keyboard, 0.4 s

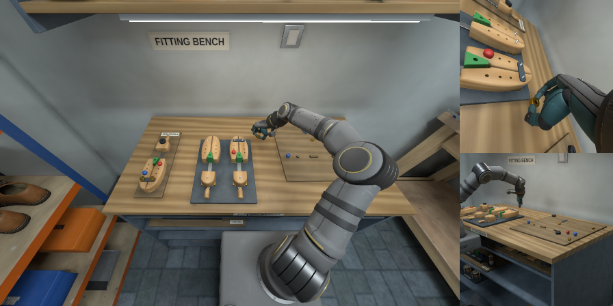R 137 534 558, 1 100 0, -70 1 71, 6, tips 15 25 91, 15 50 92, 6 38 52. Base. Head 0 49. Camera 623, 0 76 65, 100 0 0

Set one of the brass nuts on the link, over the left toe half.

> a85 f9 w9 q20 x6
